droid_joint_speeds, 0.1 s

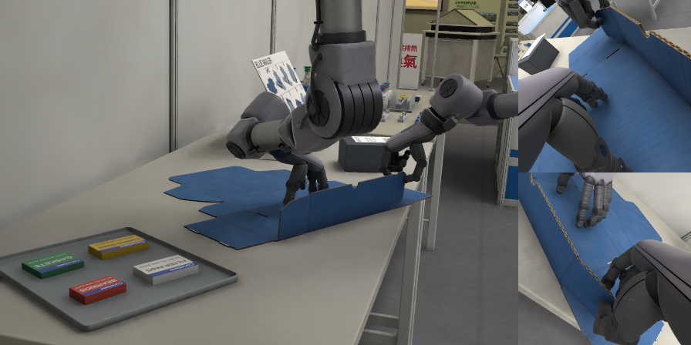R joints -25 19 102 -133 51 126, 292 -186 866, 0 0 -100, 72 70 0, 0, tips 15 34 109, 21 51 110, 5 44 74, -11 40 66, -27 37 59. L joints -11 -4 86 -145 69 92, 324 37 837, 2 -2 -100, -24 97 -2, 93, tips 16 5 124, 26 -102 125, 5 -102 125, -16 -102 122, -39 -99 104. Torso joints 616. Base. Camera -808 824 1242, 83 -50 -24, -51 -86 3

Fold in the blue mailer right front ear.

[0.40, -0.16, -0.27, 0.18, 0.67, -0.93, 1.00, 0.005, 0.029, -0.021, 0.000, -0.024, -0.024, 0.000, 0.000, 0.000, 0.000, 0.000, 0.000, 0.000, 0.000, 0.000, 0.00, -0.01, 0.00, -0.01, 0.00, 0.00, 0.04, 0.000, 0.000, 0.000, 0.000, 0.000, 0.000, 0.000, 0.000, 0.000, 0.000, 0.000, 0.000, 0.000, 0.000, 0.000, 0.000, 0.000, 0.000, 0.00]
